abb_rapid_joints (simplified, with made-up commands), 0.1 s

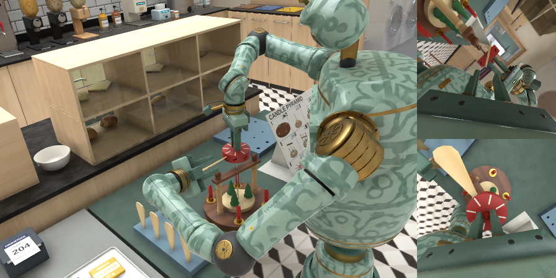R joints 109 32 -104 123 -112 93 -151, 362 -98 267, 1 1 -100, 54 -84 0, 17. L joints 49 29 -50 84 159 -95 69, 411 25 263, -45 -88 -13, 43 -35 83, 30. Torso joints 371. Base. Camera 129 901 853, 27 -84 -48, -96 -27 -7
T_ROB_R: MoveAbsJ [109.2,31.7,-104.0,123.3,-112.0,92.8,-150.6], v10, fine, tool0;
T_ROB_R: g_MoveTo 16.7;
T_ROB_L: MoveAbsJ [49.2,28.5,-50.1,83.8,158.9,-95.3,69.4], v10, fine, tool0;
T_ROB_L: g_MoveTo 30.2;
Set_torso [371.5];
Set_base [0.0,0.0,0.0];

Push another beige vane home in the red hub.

T_ROB_R: MoveAbsJ [109.2,31.7,-104.1,123.3,-112.0,92.8,-150.6], v10, fine, tool0;
T_ROB_R: g_MoveTo 0.0;
T_ROB_L: MoveAbsJ [48.4,32.5,-48.3,90.0,152.8,-92.0,67.6], v300, fine, tool0;
Set_base [0.0,0.1,0.0];
